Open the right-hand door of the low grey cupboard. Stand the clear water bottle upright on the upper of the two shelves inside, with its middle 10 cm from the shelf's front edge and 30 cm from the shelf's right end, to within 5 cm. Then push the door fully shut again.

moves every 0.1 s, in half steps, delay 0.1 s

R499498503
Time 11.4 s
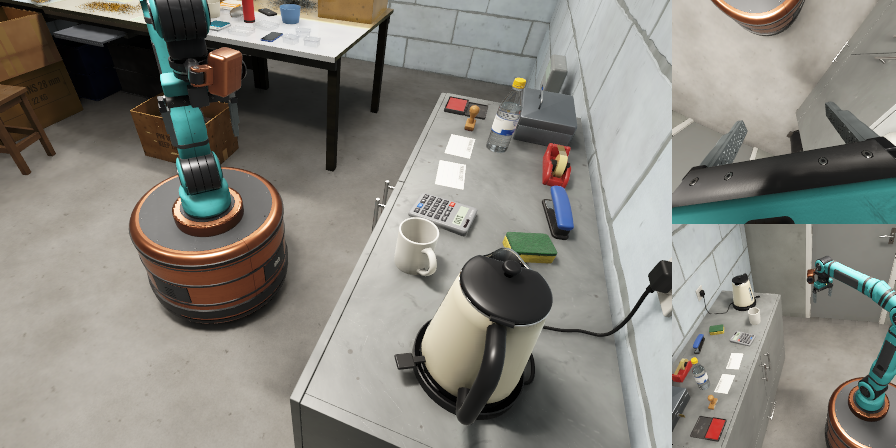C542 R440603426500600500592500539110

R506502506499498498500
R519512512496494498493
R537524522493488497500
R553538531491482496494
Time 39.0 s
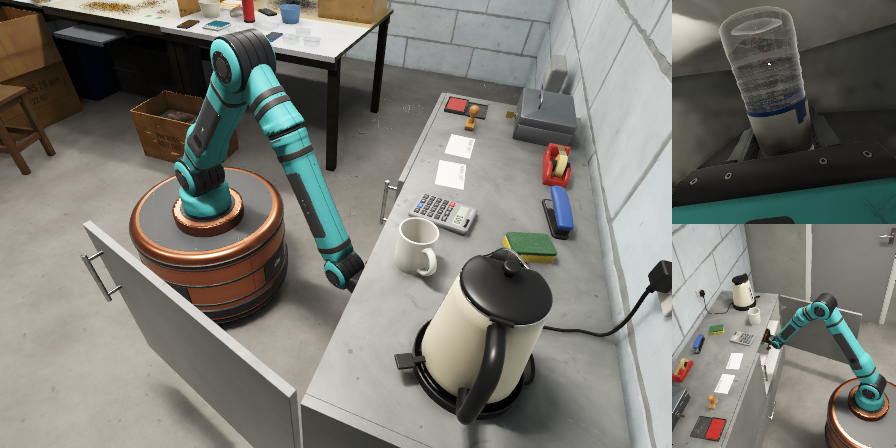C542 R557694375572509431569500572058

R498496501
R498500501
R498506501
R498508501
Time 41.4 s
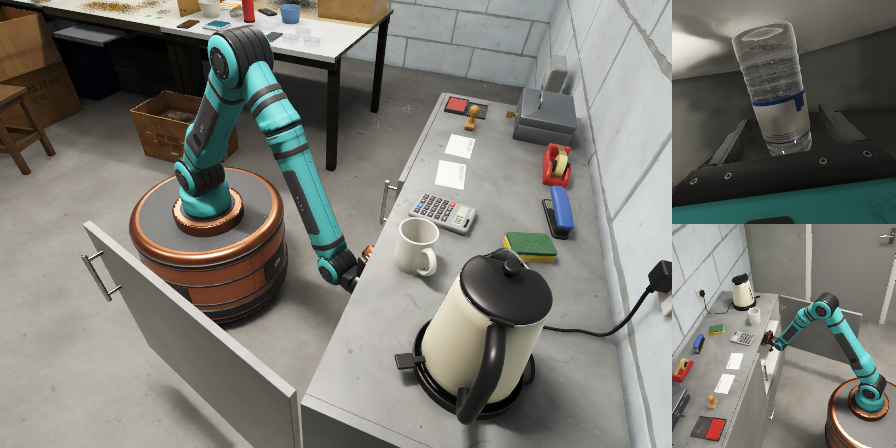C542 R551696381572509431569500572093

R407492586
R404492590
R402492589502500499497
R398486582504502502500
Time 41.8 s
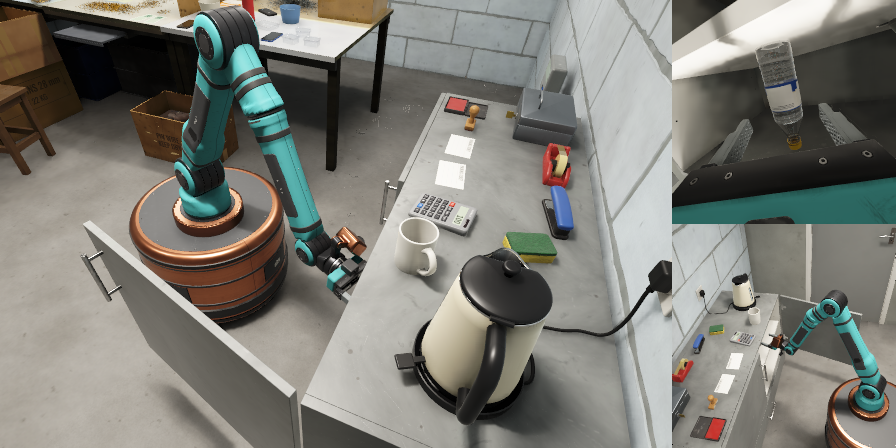C542 R534695396572509431569500572093

R393476571507504508493
R389460548513506513500
R386448524518510519491
R388436495525514522500
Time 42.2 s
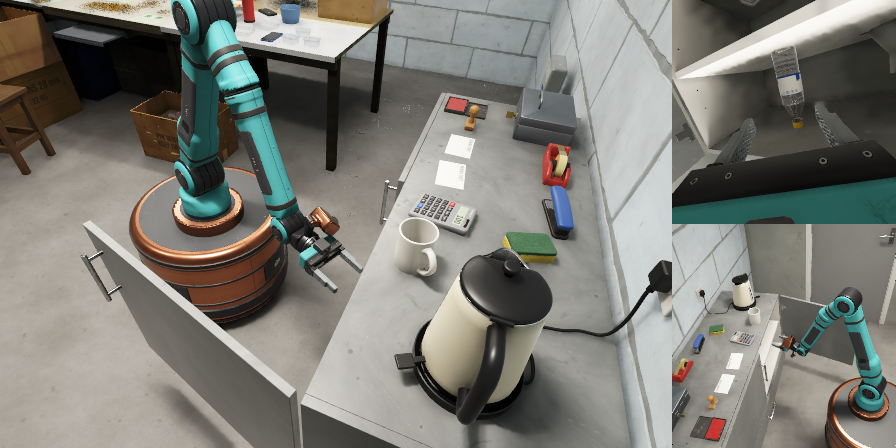C542 R515690408569516430571500570075

R392430478530516527491
R396424466533518527500
R397422464533518527491
R398422465533518527500
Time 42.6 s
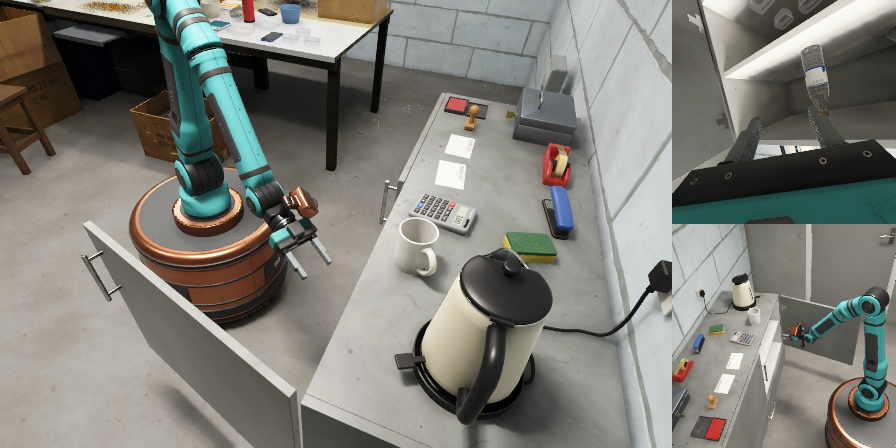C542 R496678404558539429578500563057

R398422465534518526491
R398424465536518525500
R397424464535518523491
R393428461536514521500
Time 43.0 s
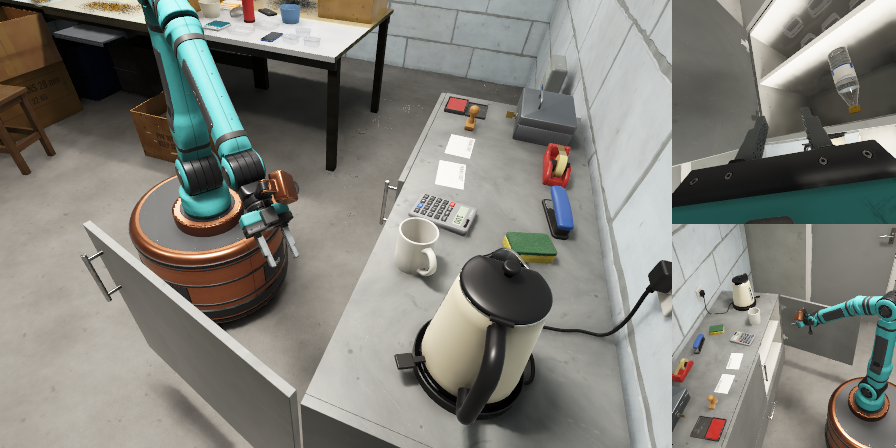C542 R477664398542562434584500554039

R388432460534510517492
R387442458532506511500
R387450458530502508493
R385460455528498504500
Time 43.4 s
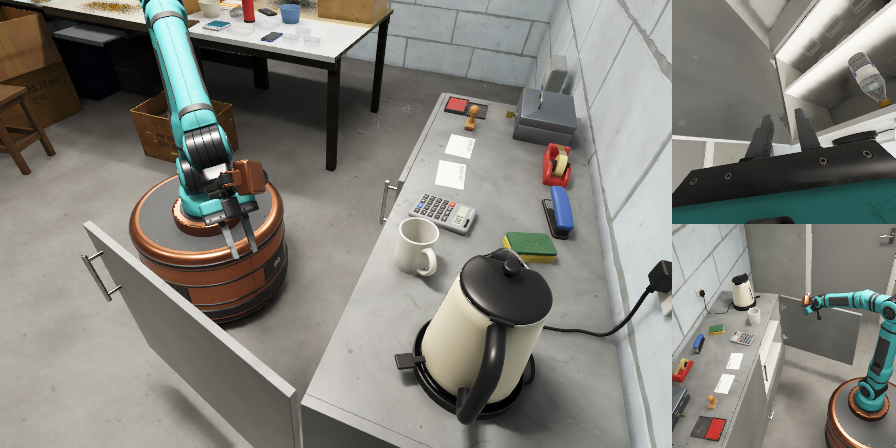C542 R457653391533578447587497549024

R384466453528494500494
R384476450526490496500
R384482450524486493494
R384488450523484491500
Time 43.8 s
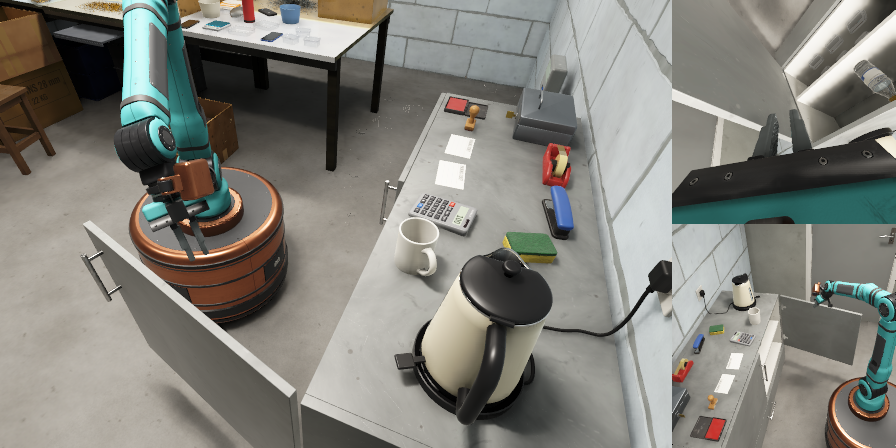C542 R436647383535586463585487551012

R381488450523484491496
R382490451523484491500
R386498454523484491495
R401526463521486492500
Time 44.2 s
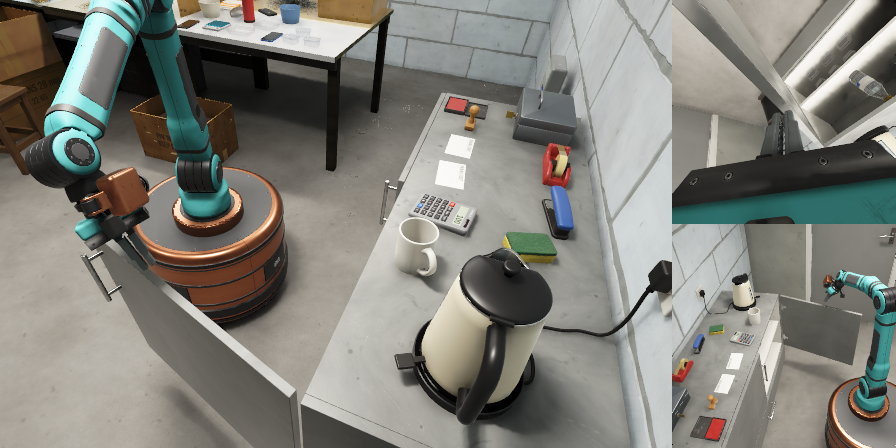C542 R412645374545587482577472558000

R420556475518488494500
R454582493512492497500
R484588505
R503576512
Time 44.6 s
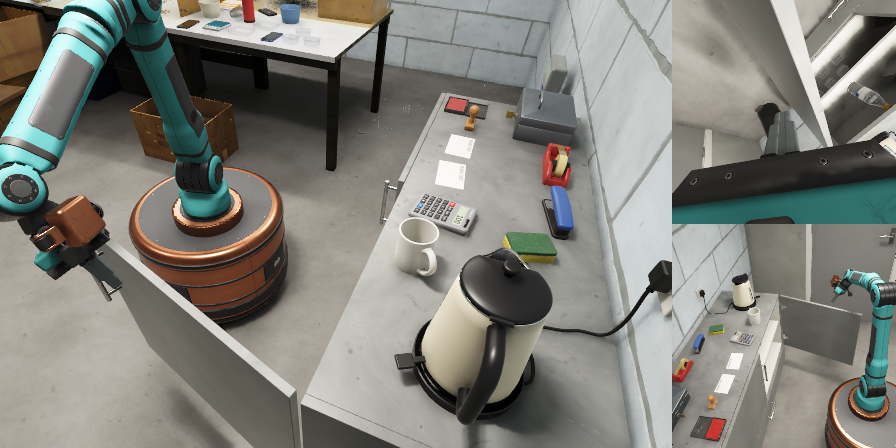C542 R401655371549587492572465559000

R507556512
R504530507
R502510503
hold
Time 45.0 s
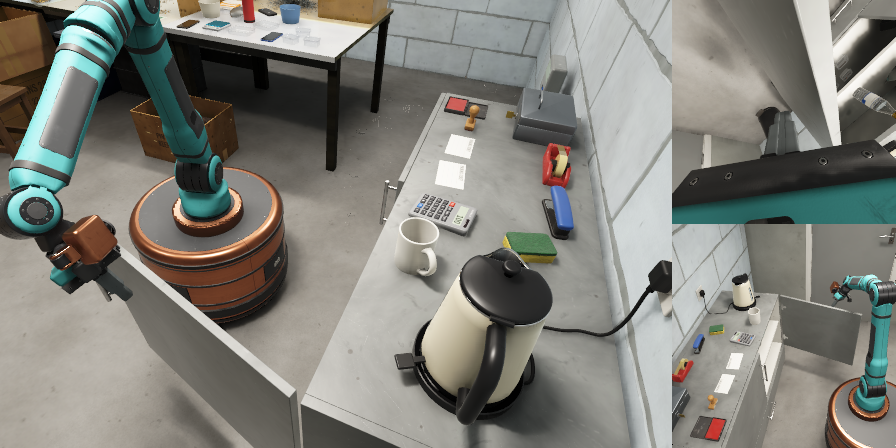C542 R402665372548587493573465559000

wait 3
R502498503
hold
hold
R502498503
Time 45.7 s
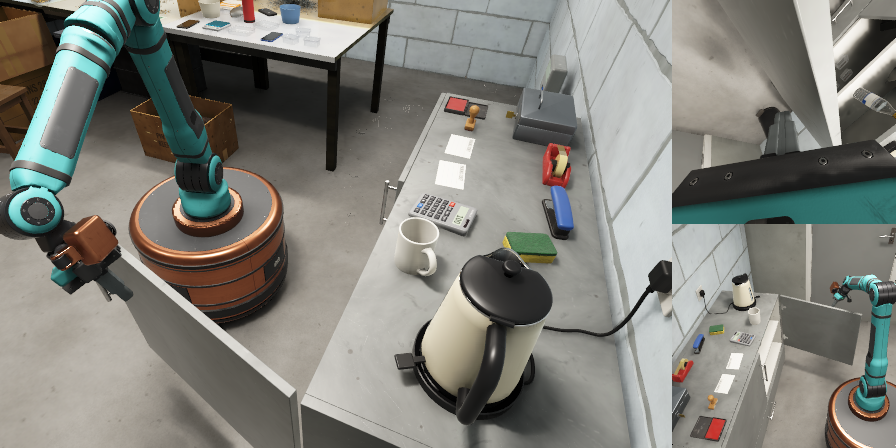C542 R402665372548587493573465559000

hold
hold
R501496502
R507496508
R514496520
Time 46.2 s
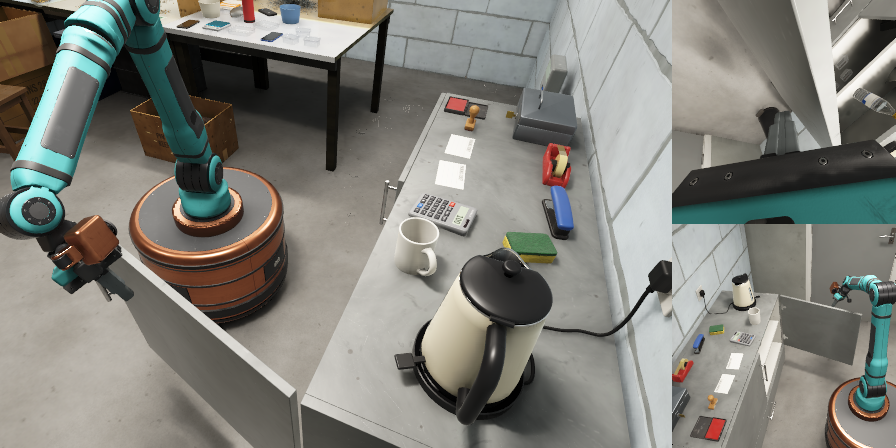C542 R403665372548587493573465559000

R523496535
R530496547498498501500
R537498562
R543496577495496503500
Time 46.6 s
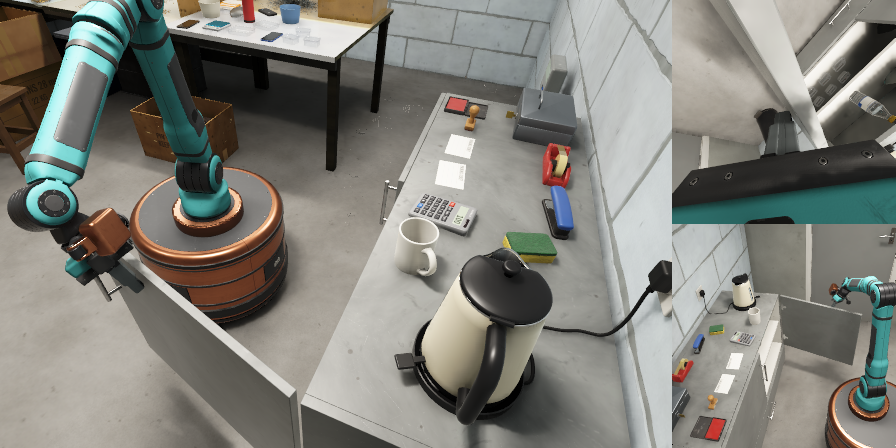C542 R408665379548587492572466560000

R552498595495494503500
R561496603493492504500
R570498605493492504500
R576498604491492505500
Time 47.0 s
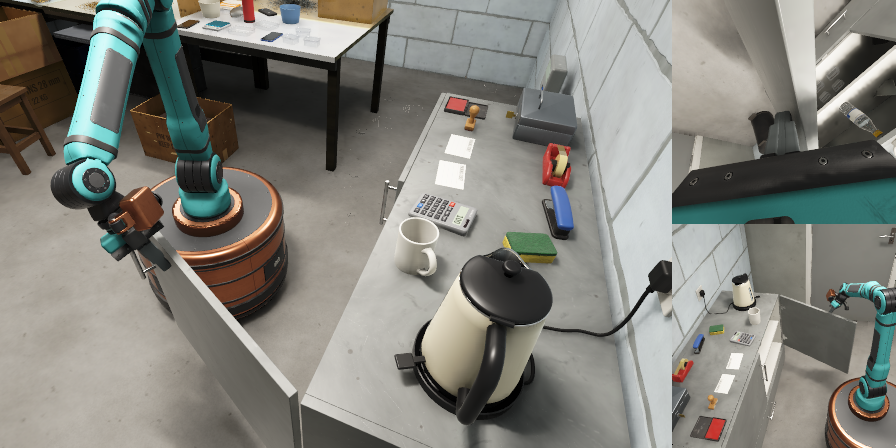C542 R417665395546588491571469564000

R581498601491492505500
R588498597491490505500
R594498591493492504500
R598498586493492504500
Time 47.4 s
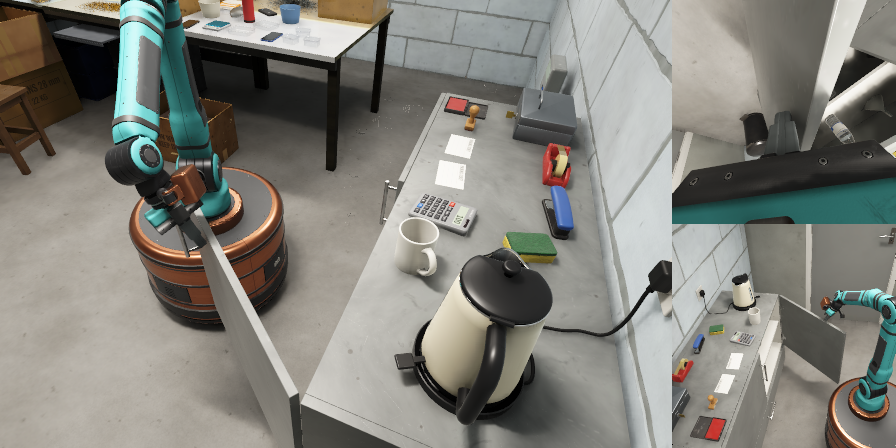C542 R432665413543589488568476569000

R599498581493492504500
R604498573493492504500
R608498568492492502500
R612496563492492502500
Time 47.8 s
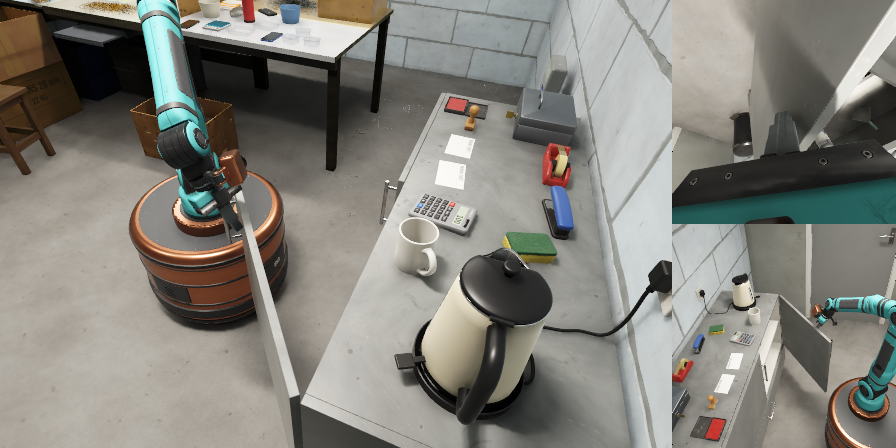C542 R451665427541590486566482573000

R615496557492492502500
R619496550492492502500
R622498544494492501500
R623498538493492500500
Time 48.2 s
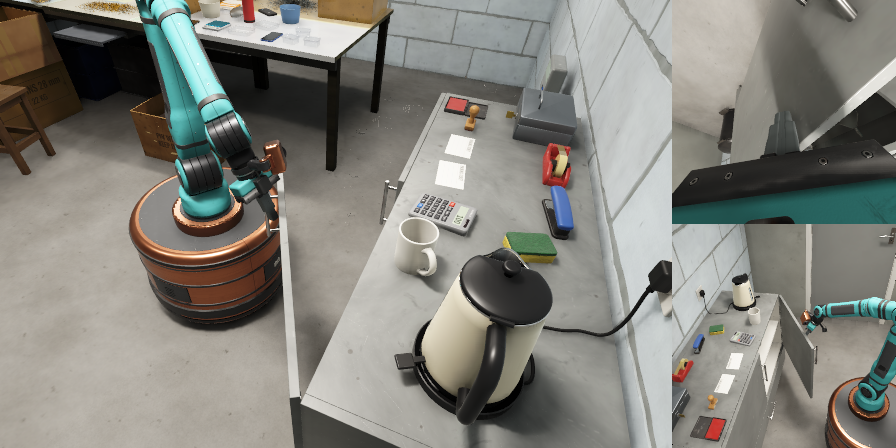C542 R472665437539591483563487577000

R626498532493494500500
R629496525493494500500
R628496519494494501500
R622496513494492501500
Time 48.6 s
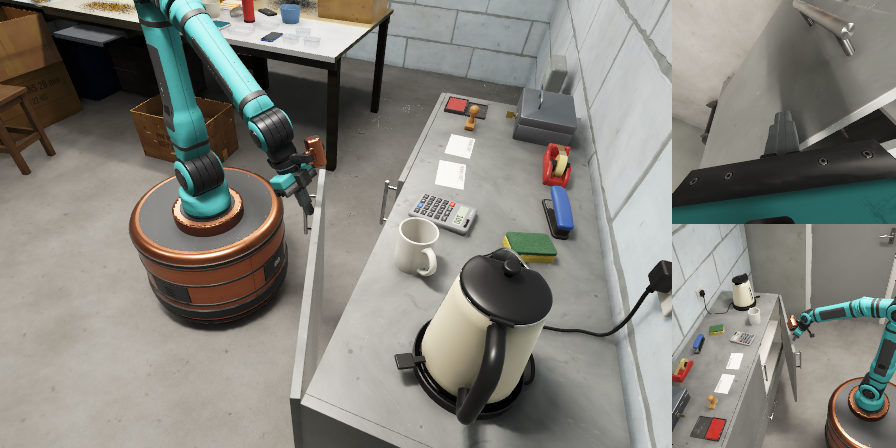C542 R495665442539590480560492580000

R614498507494494501500
R600498501493494500500
R590498498
R577496496496496500500
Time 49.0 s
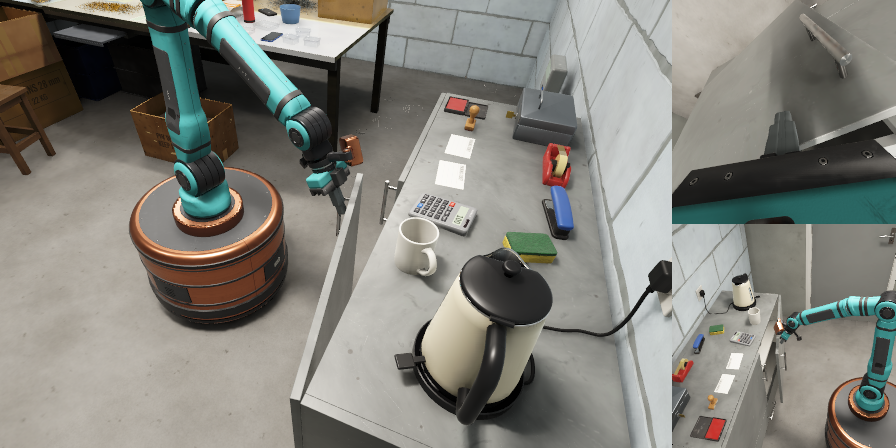C542 R515665443538590478557496582000

R568496497496496500500
R560496495
R552496494497498499500
R545498494497498499500
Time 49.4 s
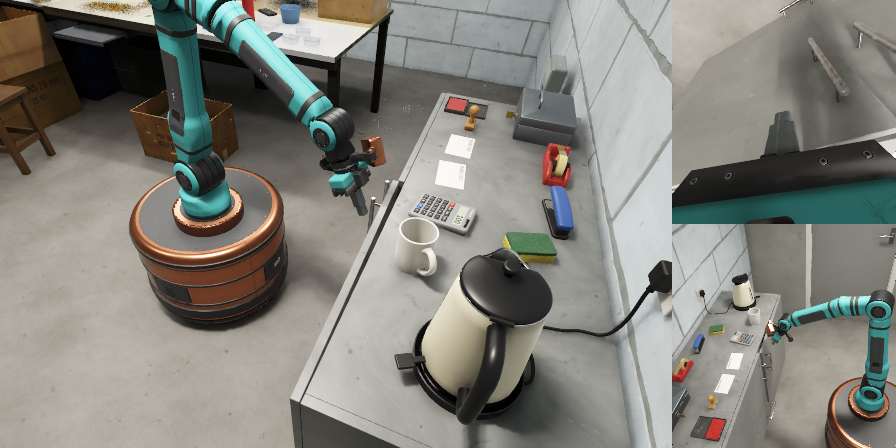C542 R528665442538590477555499583000

R538498494
R532498495497498499500
R523496496
R513496499
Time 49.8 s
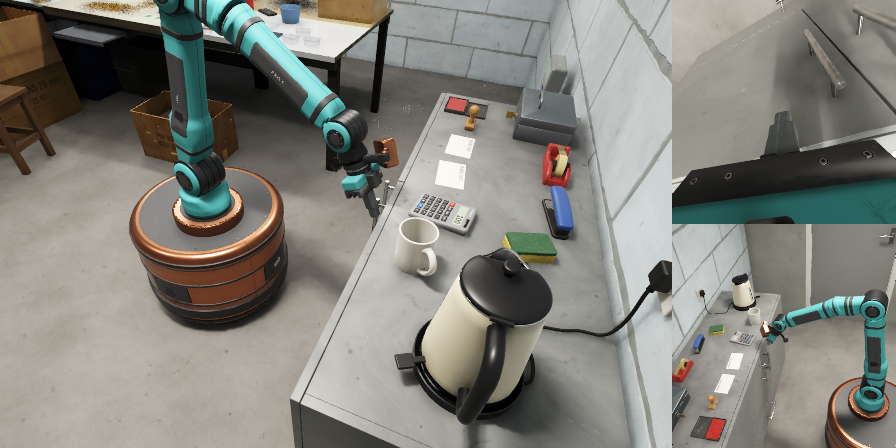C542 R535665441538589476554500584000

hold
R498496501
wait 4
R496498500
R495498499
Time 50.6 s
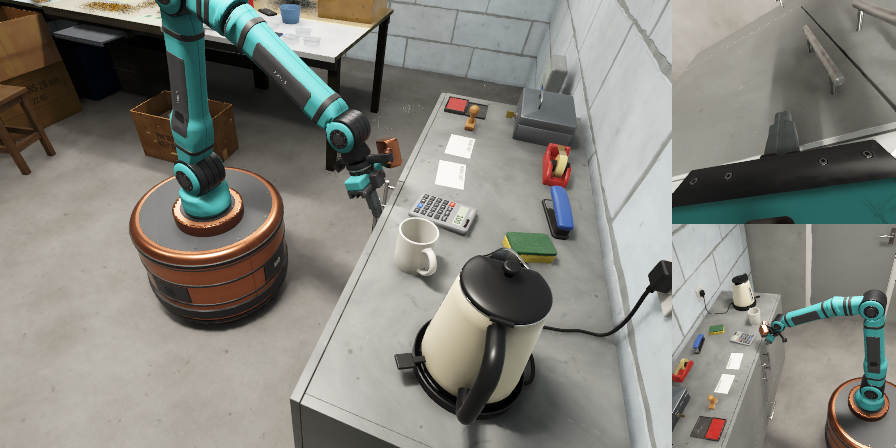C542 R536665441538589476554500584000

hold
hold
hold
R487486505500500500513
R474474511500500500539
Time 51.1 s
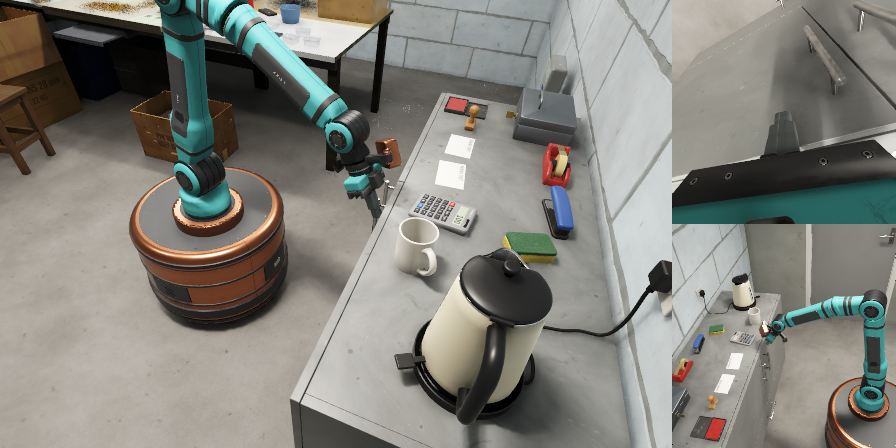C542 R536665440538589476554500584000

R457456518
R446446523500500500540
R433434528500500500535
R427426530500500500539
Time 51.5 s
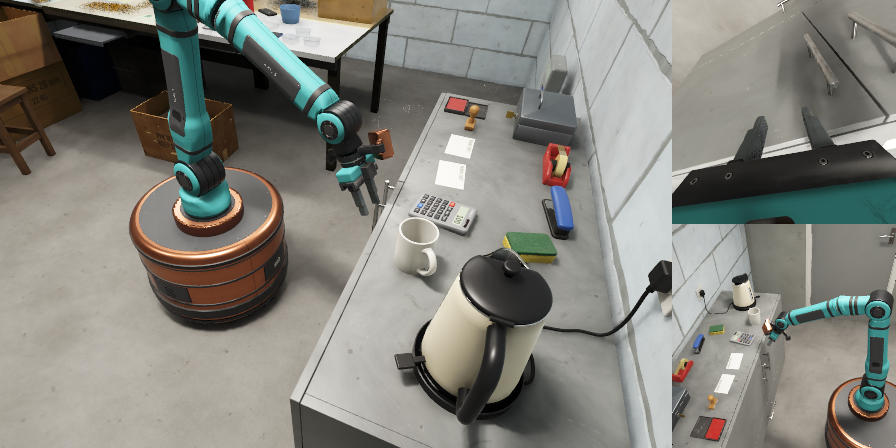C542 R528658444538589476554500584071

R427428530
R435438525500500500515
R450452518
R464466514
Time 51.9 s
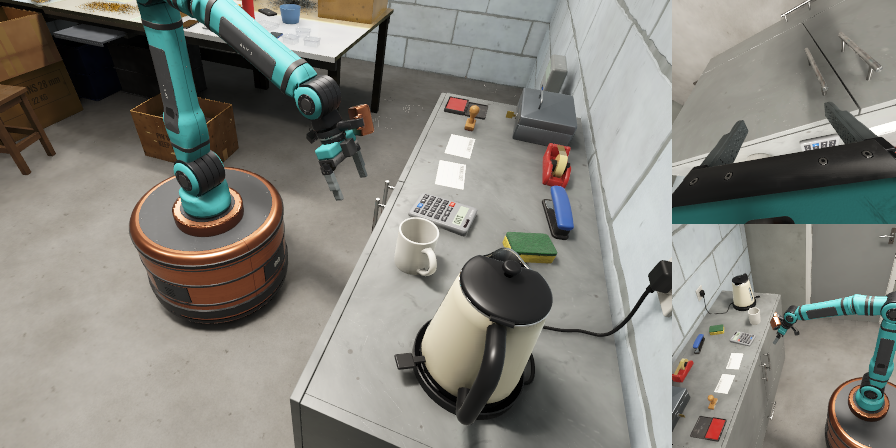C542 R517647448538589476554500584110

R480480510
hold
hold
hold
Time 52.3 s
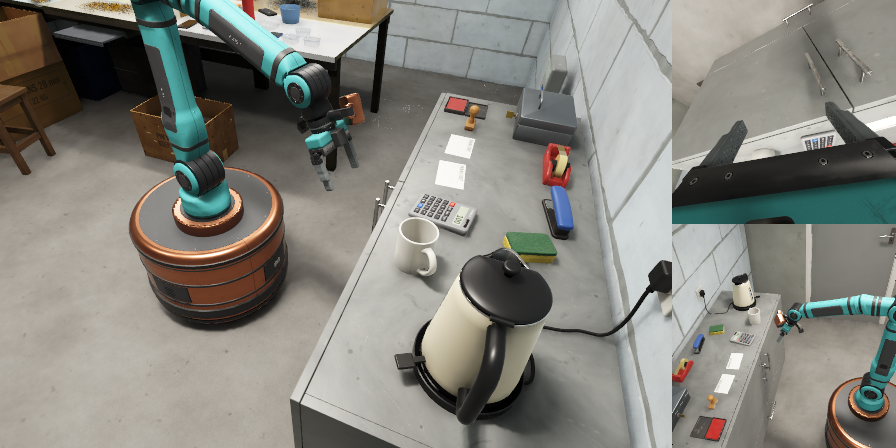C542 R513643450538589476554500584110

hold
hold
hold
hold
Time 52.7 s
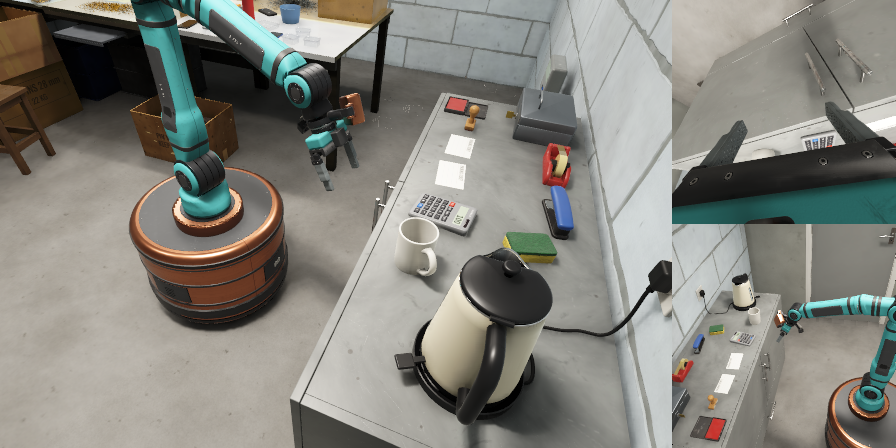C542 R513643450538589476554500584110

hold
hold
hold
hold
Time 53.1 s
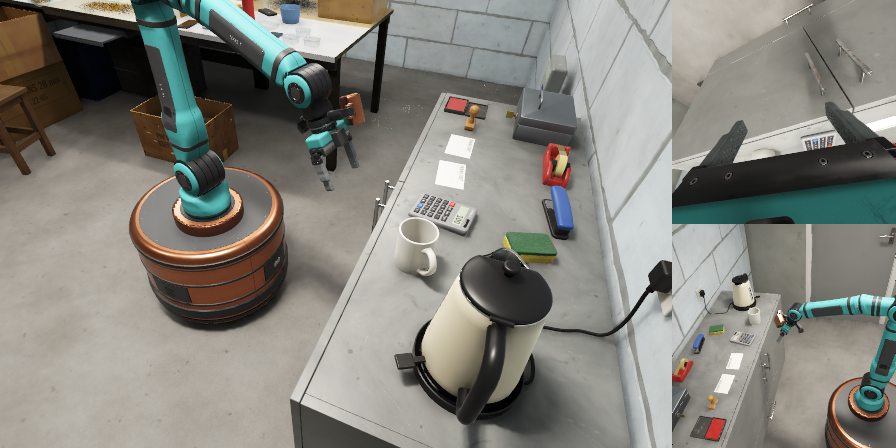C542 R513643450538589476554500584110

done
